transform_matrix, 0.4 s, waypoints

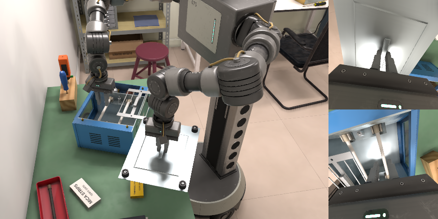R 547 -95 167, 0 0 -100, 75 -66 0, 24. L 472 291 215, 0 0 -100, 73 -68 0, 14. Base. Camera 838 907 1040, -38 -64 -67, -87 50 2
right matrix: 0.657 0.754 0.001 0.547 0.754 -0.657 0.001 -0.095 0.002 0.000 -1.000 0.167; gripper: 0.024
left matrix: 0.679 0.734 0.000 0.472 0.734 -0.679 0.005 0.291 0.003 -0.003 -1.000 0.215; gripper: 0.014
base: 0.000 0.000 0.000

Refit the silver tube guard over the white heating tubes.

right matrix: 0.650 0.760 0.002 0.476 0.760 -0.650 0.002 -0.064 0.003 0.001 -1.000 0.212; gripper: 0.030
left matrix: 0.685 0.729 -0.005 0.472 0.729 -0.685 0.002 0.290 -0.002 -0.005 -1.000 0.217; gripper: 0.000
